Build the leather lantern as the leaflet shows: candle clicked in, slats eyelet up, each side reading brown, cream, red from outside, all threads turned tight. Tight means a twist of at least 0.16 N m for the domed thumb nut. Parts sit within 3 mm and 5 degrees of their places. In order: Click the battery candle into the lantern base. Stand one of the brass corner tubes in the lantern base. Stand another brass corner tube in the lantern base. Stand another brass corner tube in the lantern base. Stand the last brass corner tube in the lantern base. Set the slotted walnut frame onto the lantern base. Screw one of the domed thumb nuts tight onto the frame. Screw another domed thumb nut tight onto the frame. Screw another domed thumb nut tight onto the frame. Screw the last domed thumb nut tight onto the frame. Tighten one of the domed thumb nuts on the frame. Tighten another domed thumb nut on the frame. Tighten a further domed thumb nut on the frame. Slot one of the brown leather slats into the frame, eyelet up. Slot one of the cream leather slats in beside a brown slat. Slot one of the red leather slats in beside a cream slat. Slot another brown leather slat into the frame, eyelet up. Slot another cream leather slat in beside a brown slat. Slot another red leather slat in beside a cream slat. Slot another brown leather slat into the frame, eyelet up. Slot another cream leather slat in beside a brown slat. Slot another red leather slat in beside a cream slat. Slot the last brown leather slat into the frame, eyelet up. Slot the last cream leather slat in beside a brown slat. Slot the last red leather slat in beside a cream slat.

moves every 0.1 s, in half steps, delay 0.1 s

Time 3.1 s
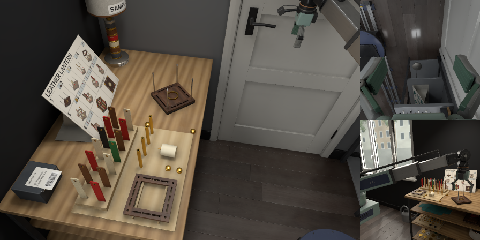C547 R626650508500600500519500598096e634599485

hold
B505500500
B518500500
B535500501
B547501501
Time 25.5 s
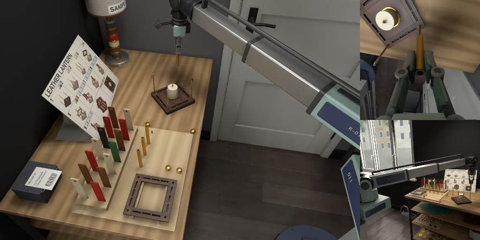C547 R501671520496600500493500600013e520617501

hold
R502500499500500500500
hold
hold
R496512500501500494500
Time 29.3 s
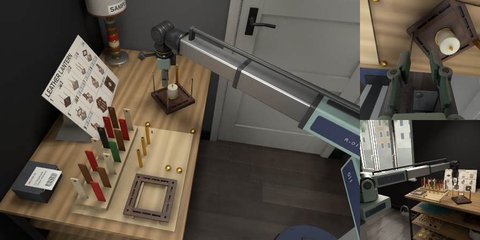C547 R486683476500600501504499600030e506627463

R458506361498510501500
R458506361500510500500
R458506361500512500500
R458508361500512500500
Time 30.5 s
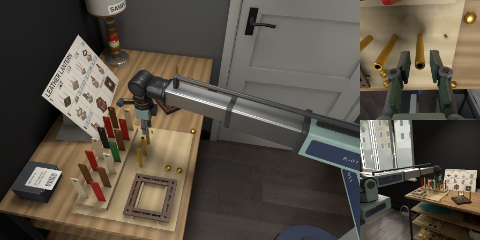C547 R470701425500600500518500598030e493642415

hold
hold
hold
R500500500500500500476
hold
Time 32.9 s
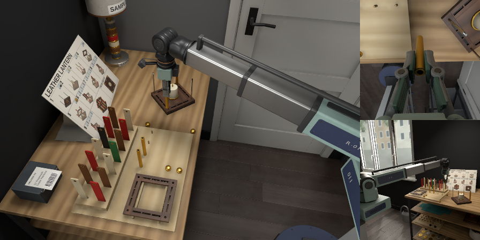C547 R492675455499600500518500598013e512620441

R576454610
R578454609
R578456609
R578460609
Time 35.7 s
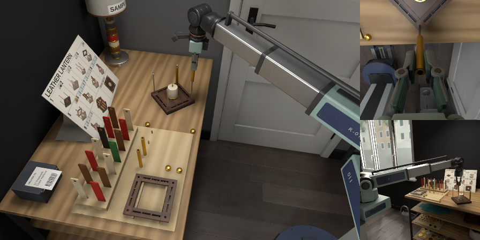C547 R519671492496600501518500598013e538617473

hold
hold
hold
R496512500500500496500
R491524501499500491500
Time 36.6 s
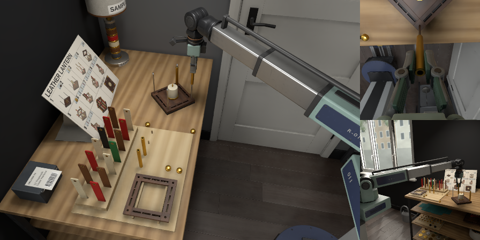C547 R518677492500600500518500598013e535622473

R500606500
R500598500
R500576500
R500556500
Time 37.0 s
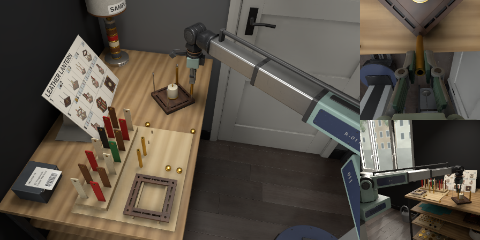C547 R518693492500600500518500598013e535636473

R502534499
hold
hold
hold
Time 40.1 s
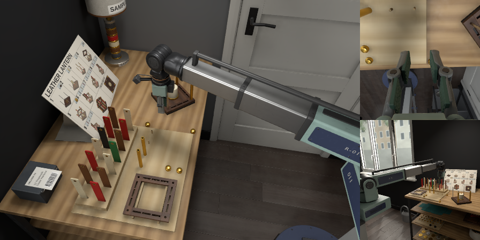C547 R483684435500600501518499598030e503629421

R427516380
R432532387
R446562413
R465588442
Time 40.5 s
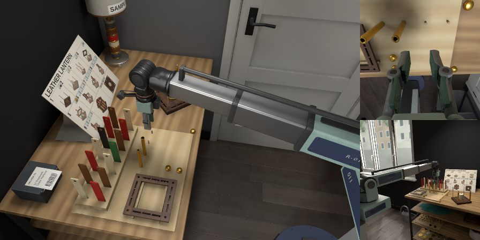C547 R472686419500600501518499598030e495630409

R483592473
R492578488
R498548497
R500524500
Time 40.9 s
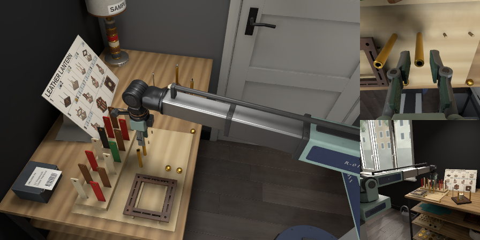C547 R468701411500600500518500598030e491644402

hold
hold
hold
R500500500500500500476
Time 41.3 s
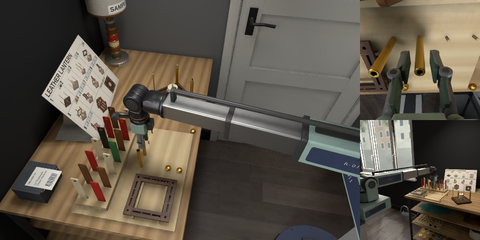C547 R468703411500600500518500598030e491645402

hold
hold
hold
hold
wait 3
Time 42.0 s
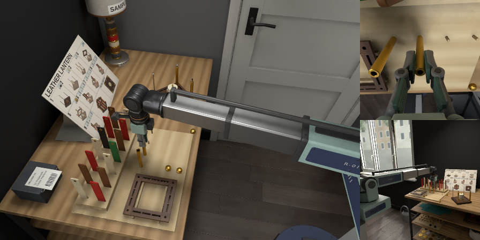C547 R468703411500600500518500598013e491645402

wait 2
R500474500
R500448504500498500500
R501416528500488500500
R502402558500476500500
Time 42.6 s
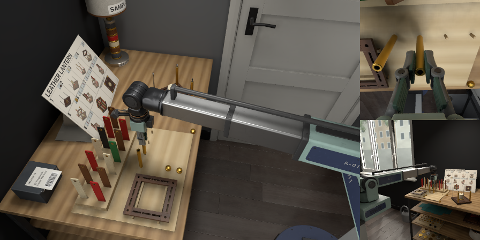C547 R468698412500600500518500598013e491642402

R503406593500464500500
R503420612500454500500
R506438623500450500500
R506448627500448500500
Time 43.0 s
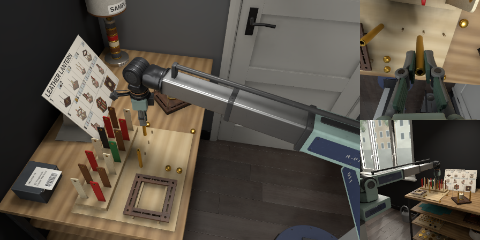C547 R468684426500600500498500600013e491629413

R506456627500446500500
R505460630500446500500
R504460628500446500500
R505460630500448500500
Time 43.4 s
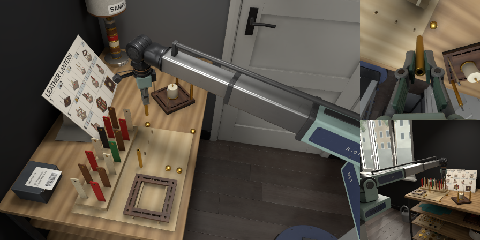C547 R469676446500600500469500595013e491623432

R504462628500448500500
R504462628500446500500
R506462627502446499500
R507460629502446499500
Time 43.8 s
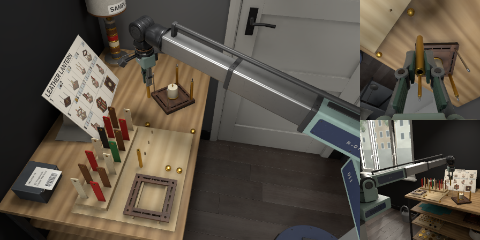C547 R470670467500600499442501582013e491617451

R506460627501448502500
R505462630501448502500
R506468627500448500500
R506476620500450500500
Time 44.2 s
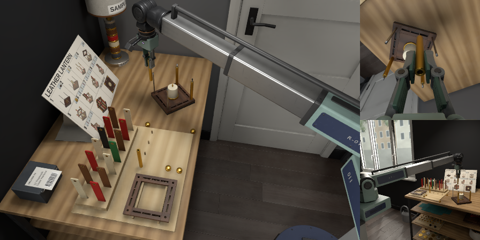C547 R471664488500600500421500562013e491611470

R504502590500462500500
R501524557500476500500
R500530526
hold
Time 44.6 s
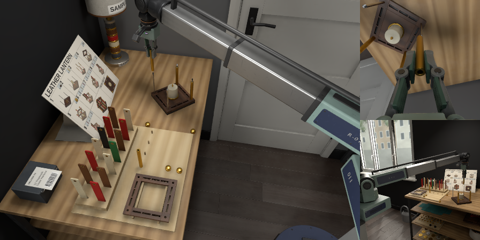C547 R472664502500600499410501544013e491610485

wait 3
R500500500
hold
R500502500
R500504500
R497512499
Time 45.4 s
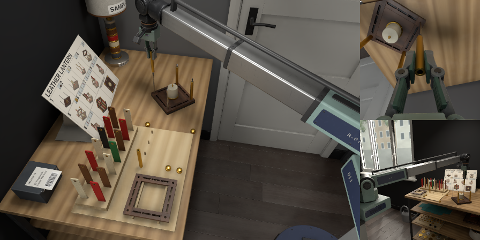C547 R472666502500600500410501544013e491612486

R499518498
R497518495504498500500
R497516492508498497500
R497516492
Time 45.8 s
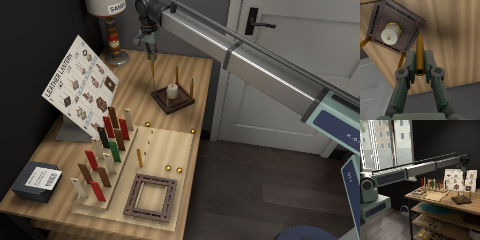C547 R472669502500600500410500543013e490615485

R497518495505500497500
R499516498
hold
hold
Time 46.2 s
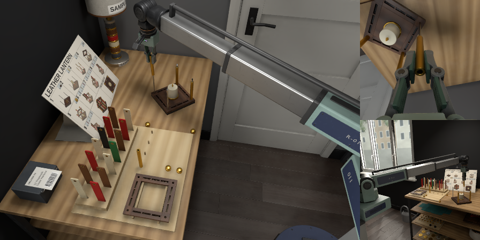C547 R471671501502600504410500543013e489617483

hold
hold
R502512503495500503500
R504524507492500505500
R503542508
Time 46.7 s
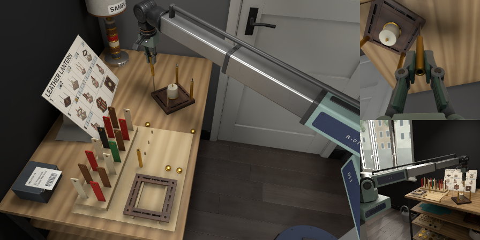C547 R471672501501600503410500543013e490618484

R502558506
R501580502
R500600500
R500606500
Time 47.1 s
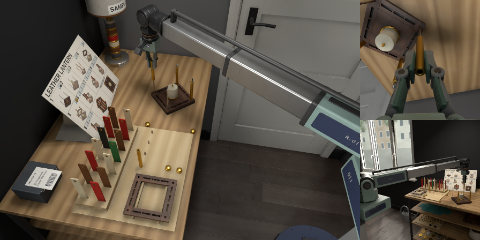C547 R472680502500600500410500543013e491625486

R500598500
R500576500
R500556500
R500532500
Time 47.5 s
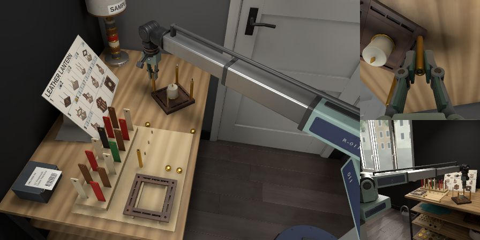C547 R472697502500600500410500543013e491641486

R500516500
hold
hold
R500504500499500498517
hold
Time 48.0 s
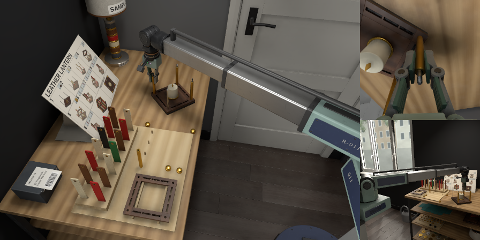C547 R472700502500600500410500543013e491643486

hold
hold
hold
hold
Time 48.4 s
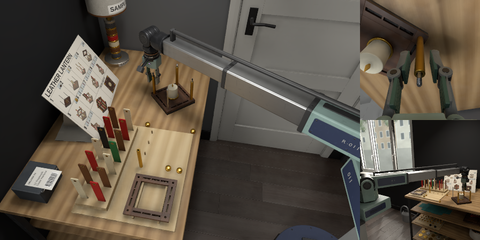C547 R472700502500600499410500543030e491643486

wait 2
R500478500
R499452498
R499416491500504500500
R499398477500508500500
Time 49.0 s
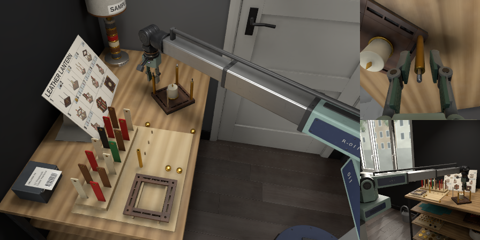C547 R472698502500600499410501543030e491641486

R497412440500522500500
R495438403500534500500
R493470376500544500500
R491490365500548500500
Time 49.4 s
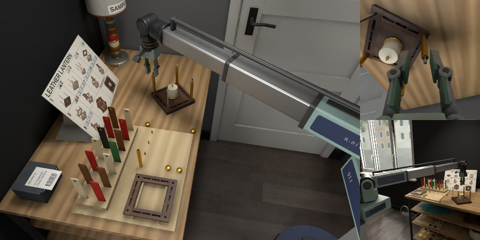C547 R471684495500600499414500551030e491628479

R492500362500550500500
R491504361500550500500
R493506360500550500500
R493506360500550500500
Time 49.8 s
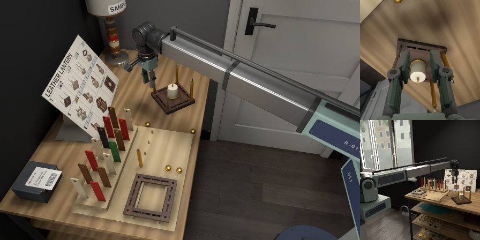C547 R470682473500600500431500572030e490627459

R494506361500550500500
R492506362500550500500
R492506362500548500500
R491506361499548498500
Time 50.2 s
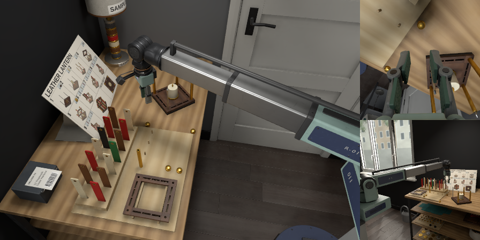C547 R468683448500600500457499590030e490628433

R493504360499550498500
R493504360498550501500
R493504360498550501500
R494508361500550500500
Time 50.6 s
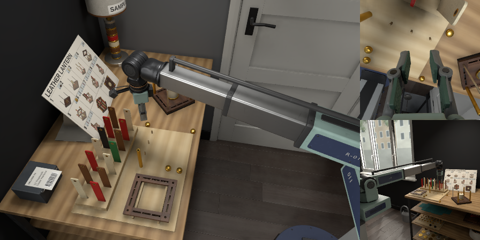C547 R467684428500600500480500598030e489629417

R492516362500550500500
R493530368500548500500
R495558396500538500500
R496586431498524501500
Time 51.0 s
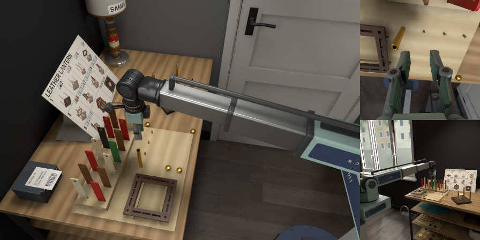C547 R466686406500600501507499600030e489631397

R497594466498512501500
R499580487
R500550496
hold
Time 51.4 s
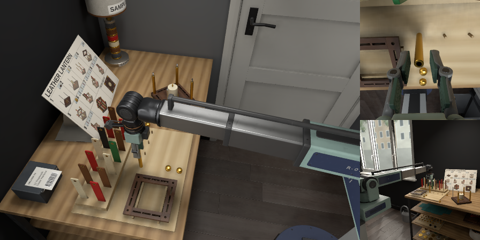C547 R465700397500600500518500598030e489642390

R500510500
hold
hold
hold
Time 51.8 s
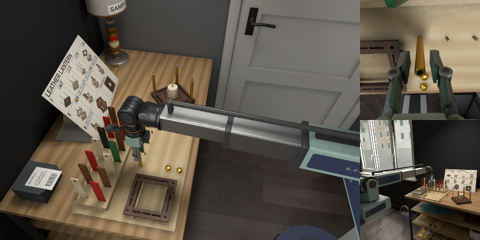C547 R465703397500600500518500598030e489645390

R500500500500500500476
hold
hold
hold
hold
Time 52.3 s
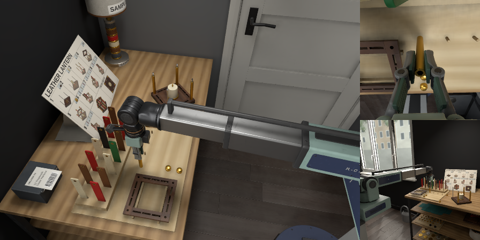C547 R465703397500600500518500598013e489645390

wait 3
R500476500
R502452503
R506422520
R514406543
